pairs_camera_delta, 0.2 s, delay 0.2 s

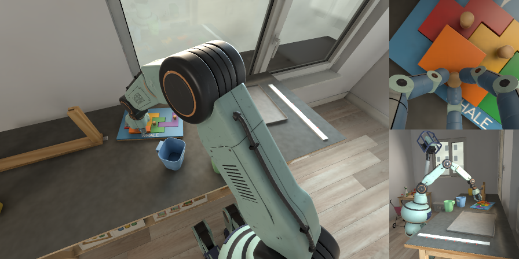R -266 -13 748, -28 33 90, 95 -6 31, 13, tips 0 -15 146, 14 8 146, -11 7 146. Base. Camera 636, 0 -62 -79

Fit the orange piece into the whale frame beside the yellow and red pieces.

position x=-1 y=+3 z=+5 rotation rx=+2.0 ry=+4.4 rz=-0.9 grip=-13 thumb thumb_x=+0 thumb_y=+9 thumb_z=-4 index index_x=-10 index_y=-7 index_z=-6 middle middle_x=+8 middle_y=-5 middle_z=-4
